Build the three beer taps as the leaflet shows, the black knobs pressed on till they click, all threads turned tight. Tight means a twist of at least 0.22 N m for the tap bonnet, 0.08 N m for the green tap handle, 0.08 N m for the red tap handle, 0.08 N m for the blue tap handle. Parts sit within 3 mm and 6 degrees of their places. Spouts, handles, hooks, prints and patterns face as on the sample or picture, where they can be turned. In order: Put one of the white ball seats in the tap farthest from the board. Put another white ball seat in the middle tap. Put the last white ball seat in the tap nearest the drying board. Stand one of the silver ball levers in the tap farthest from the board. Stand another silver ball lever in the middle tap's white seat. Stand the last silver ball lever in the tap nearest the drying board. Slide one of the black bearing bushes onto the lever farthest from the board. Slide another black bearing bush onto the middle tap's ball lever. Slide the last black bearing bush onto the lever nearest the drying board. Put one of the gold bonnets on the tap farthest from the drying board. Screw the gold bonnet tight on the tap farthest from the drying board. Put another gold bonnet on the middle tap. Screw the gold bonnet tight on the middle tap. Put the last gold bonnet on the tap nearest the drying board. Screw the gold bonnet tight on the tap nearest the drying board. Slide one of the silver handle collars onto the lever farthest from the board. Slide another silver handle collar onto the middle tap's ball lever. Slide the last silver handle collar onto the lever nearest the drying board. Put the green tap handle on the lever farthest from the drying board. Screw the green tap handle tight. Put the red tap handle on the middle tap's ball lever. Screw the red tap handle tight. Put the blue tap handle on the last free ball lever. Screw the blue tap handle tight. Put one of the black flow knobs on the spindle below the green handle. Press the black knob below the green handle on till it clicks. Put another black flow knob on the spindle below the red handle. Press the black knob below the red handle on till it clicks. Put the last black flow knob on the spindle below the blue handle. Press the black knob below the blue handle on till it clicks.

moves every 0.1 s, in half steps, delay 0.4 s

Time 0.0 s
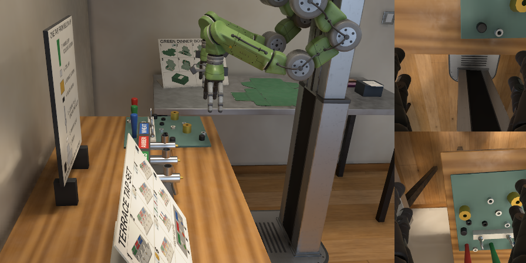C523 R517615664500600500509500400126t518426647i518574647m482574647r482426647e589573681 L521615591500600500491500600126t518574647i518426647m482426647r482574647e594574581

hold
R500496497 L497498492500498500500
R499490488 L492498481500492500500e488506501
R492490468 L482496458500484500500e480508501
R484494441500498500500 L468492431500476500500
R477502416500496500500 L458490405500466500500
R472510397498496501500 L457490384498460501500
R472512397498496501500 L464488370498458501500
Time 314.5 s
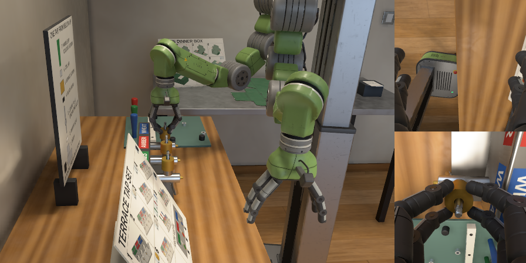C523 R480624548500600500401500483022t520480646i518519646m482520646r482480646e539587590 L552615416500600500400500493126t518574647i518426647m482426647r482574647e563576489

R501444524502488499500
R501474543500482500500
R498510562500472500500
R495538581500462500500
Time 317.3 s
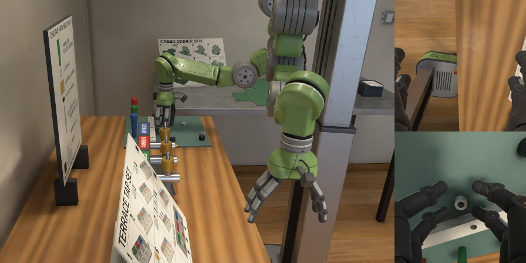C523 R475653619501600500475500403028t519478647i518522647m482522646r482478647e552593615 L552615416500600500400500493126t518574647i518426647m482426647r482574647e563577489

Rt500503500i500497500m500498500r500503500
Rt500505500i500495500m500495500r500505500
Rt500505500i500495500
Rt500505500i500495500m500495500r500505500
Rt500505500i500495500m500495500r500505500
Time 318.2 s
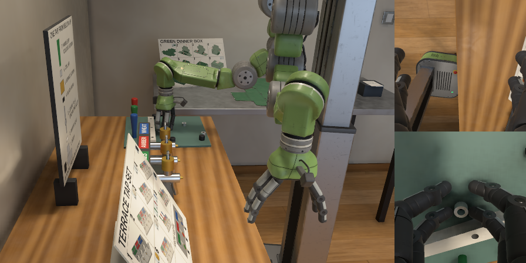C523 R475655619500600500475500403015t519485647i518516647m482517647r482483647e552593615 L552615416500600500400500493126t518574647i518426647m482426647r482574647e563577489

Rt500505500i500494500
Rt500505500i500494500
Rt500501499i500497499m500496499r500504499
Rt500504497i500493496m500490497r500509497
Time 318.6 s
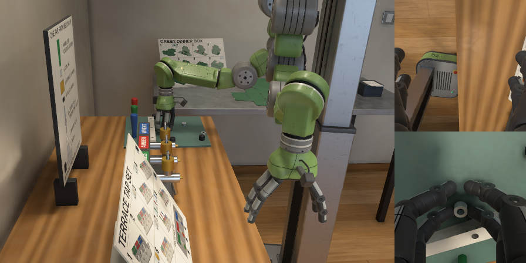C523 R475655619500600500475500403004t519490647i518511647m482517647r482484647e552593615 L552615416500600500400500493126t518574647i518426647m482426647r482574647e563577489

R501496502t500502498i500496497m500493498r500506498
R501492502
R501480502m500495498
R503470500
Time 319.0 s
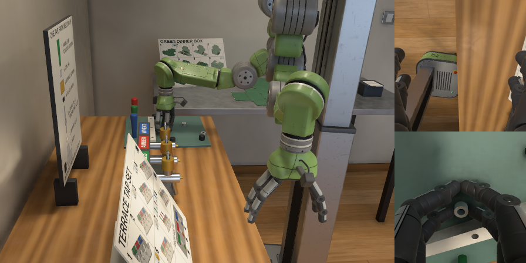C523 R475655619500600500475500403000t519493646i518507647m482517647r482485647e552593615 L552615416500600500400500493126t518574647i518426647m482426647r482574647e563577489

R503468500
R503472500
R501484502
hold
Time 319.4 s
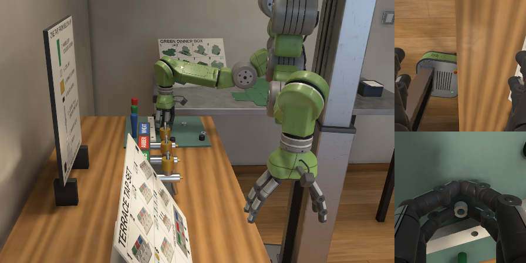C523 R475651619500600500475500403000t519494646i518507646m482516647r482485647e552592615 L552615416500600500400500493126t518574647i518426647m482426647r482574647e563577489

hold
R506490495
R515480483
R526472459
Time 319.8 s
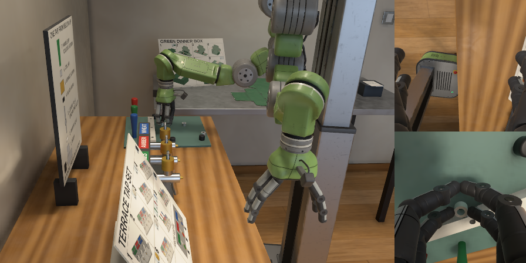C523 R475647619500600500475500403000t519494646i518507646m482516647r482485647e552591615 L552615416500600500400500493126t518574647i518426647m482426647r482574647e563577489

R539468433
R549464413
R556464400
R558466396
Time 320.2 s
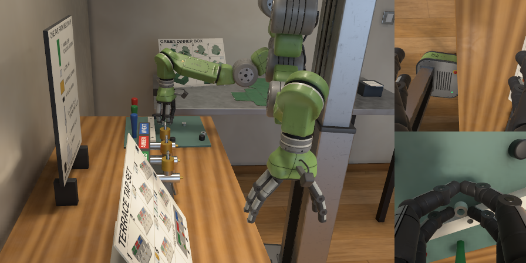C523 R477645616500600500475500403000t519494646i518507646m482516647r482485647e554591614 L552615417500600500400500493126t518574647i518426647m482426647r482574647e563577489

R557468394
R550470389
R540468387
R531468384
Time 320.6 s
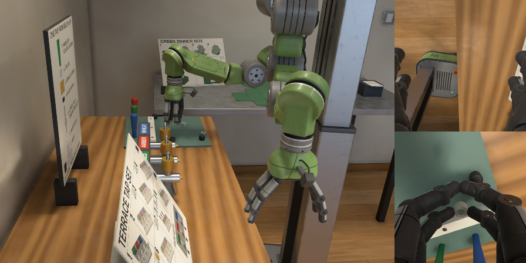C523 R488637596500600501475501403000t519494646i518507646m482516647r482485647e562590611 L552615416500600500400500493126t518574647i518426647m482426647r482574647e563577489

R521466381
R511466379e458476444
R504466379e458466437 Le500500500
R497464380
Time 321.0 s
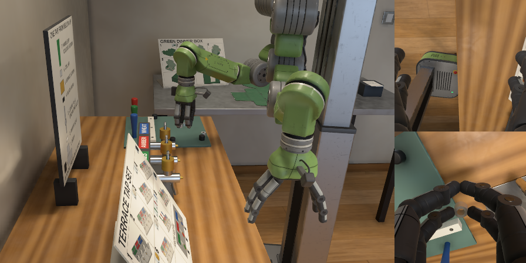C523 R498629568500600501475501403000t519494646i518507646m482516647r482485647e561588606 L552615416500600500400500493126t518574647i518426647m482426647r482574647e563577489

R494466380
R489466379
R483464381e452458410
R480464381e455448408
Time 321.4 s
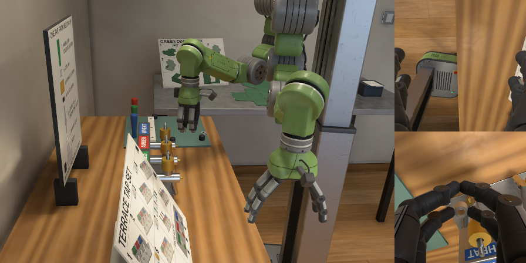C523 R499622541500600501475501403000t519494646i518507646m482516647r482485647e551581592 L552615416500600500400500493126t518574647i518426647m482426647r482574647e563577489

R477466383
R475468395
R479470412
R484478438
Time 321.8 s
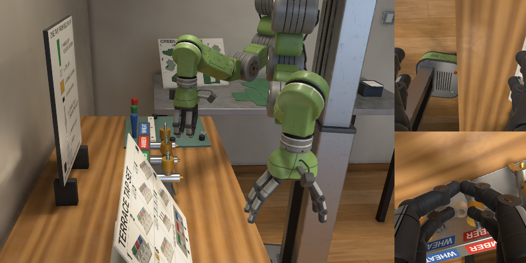C523 R496615515501600501475502403000t519494646i518507646m482516647r482485647e541572573 L552615416500600500400500493126t518574647i518426647m482426647r482574647e563577489

R490486465
R496492485
hold
hold
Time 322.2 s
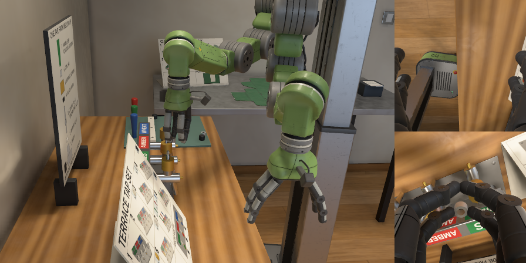C523 R491610496501600501475502403000t519494646i518507646m482516647r482485647e534561557 L552615416500600500400500493126t518574647i518426647m482426647r482574647e563577489

hold
R501510502
R502522503
R501528504
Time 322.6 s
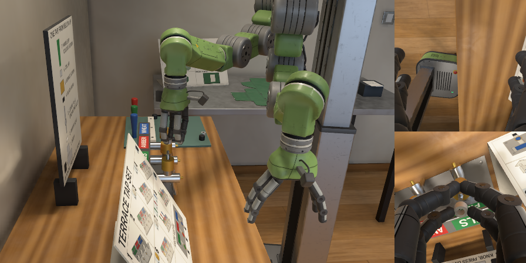C523 R490609493501600500475500403000t519494646i518507646m482516647r482485647e533559556 L552615416500600500400500493126t518574647i518426647m482426647r482574647e563577489

R501526504
R501522504
R502518503
R502516503
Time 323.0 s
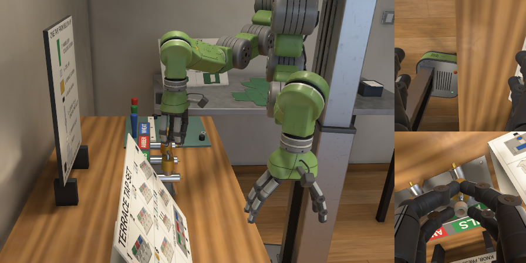C523 R490612493501600500475500403000t519494646i518507646m482516647r482485647e533562556 L552615416500600500400500493126t518574647i518426647m482426647r482574647e563577489

R502516503
R501516502
R502516503
R502508503
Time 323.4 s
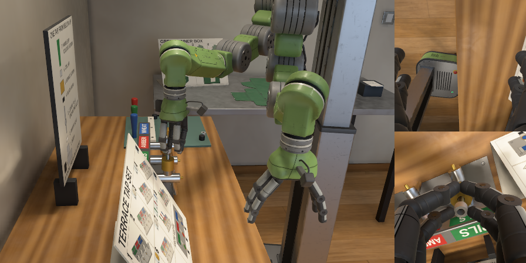C523 R490618493501600500475500403000t519494646i518507646m482516647r482485647e533564556 L552615416500600500400500493126t518574647i518426647m482426647r482574647e563577489

hold
hold
Rt500500499i500498499m500496499r500504499
Rt500494500i500505500m500500499r500500499
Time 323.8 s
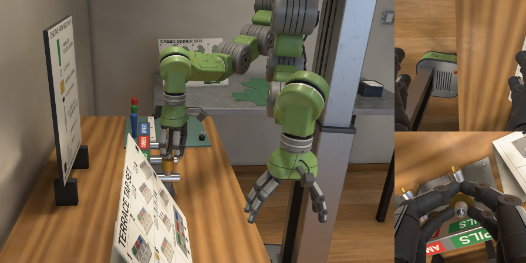C523 R490621493500600500475500403000t519494646i518507646m482516647r482485647e534565557 L552615416500600500400500493126t518574647i518426647m482426647r482574647e563577489

Rt500488501i500512501m500504500r500495500
Rt500486501i500514501m500505500r500494500
Rm500505500r500494500
Ri500506500m500503500r500497500
Rt500499500m500501500
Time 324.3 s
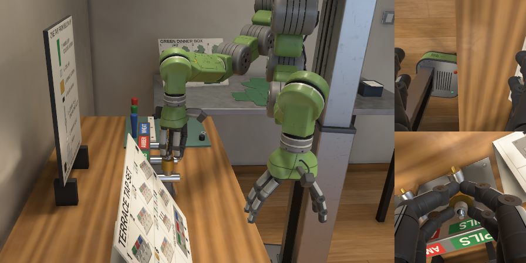C523 R490621493500600500475500403006t519488646i518510646m482517646r482484646e534565557 L552615416500600500400500493126t518574647i518426647m482426647r482574647e563577489

hold
R504492502
R504480502
R501458502
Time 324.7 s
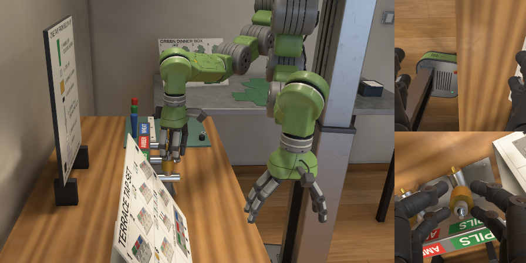C523 R490621493500600500475500403026t519478647i518521647m482522647r482479647e534565557 L552615416500600500400500493126t518574647i518426647m482426647r482574647e563577489

R501434504
R504428512
R508440527500496500500
R514466550500492500500
